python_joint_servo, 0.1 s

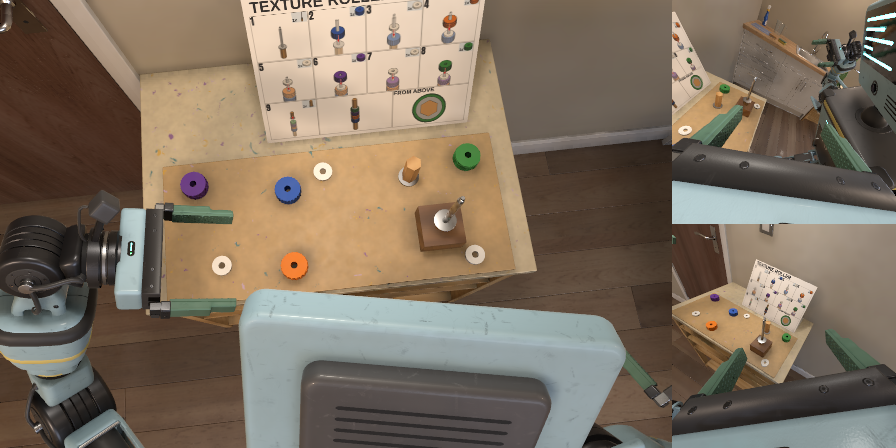R joints 140 121 -25 144 -53 79 3, 238 -360 406, 90 15 -42, 33 -85 41, 110. L joints 104 29 -24 95 -54 90 -14, 465 102 388, -27 -91 -31, -95 19 26, 110. Torso joints 305. Base. Camera 312 7 1030, 23 -7 -97, -33 -95 0
right.servo_j([2.443, 2.103, -0.430, 2.510, -0.930, 1.378, 0.052])
right.gripper.move(0.110)
left.servo_j([1.822, 0.508, -0.426, 1.665, -0.949, 1.563, -0.252])
left.gripper.move(0.110)
torso.move(0.305)
base.move(0.000, 0.000, 0.000)

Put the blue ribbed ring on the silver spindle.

left.servo_j([1.801, 0.514, -0.431, 1.678, -0.975, 1.551, -0.269])
left.gripper.move(0.075)
